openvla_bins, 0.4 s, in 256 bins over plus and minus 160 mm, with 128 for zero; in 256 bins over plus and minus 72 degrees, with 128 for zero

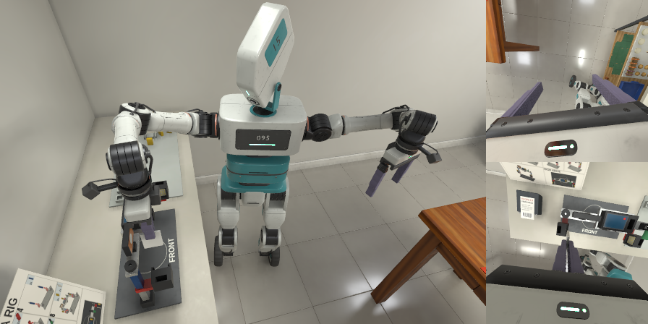R -244 185 676, -7 75 66, -26 -65 71, 5. L 491 81 898, -4 74 67, -87 30 -39, 128. Base. Camera 989, 4 -74 -67

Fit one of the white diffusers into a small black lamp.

125 172 169 128 128 128 0 128 128 128 128 128 128 255 128 128 128
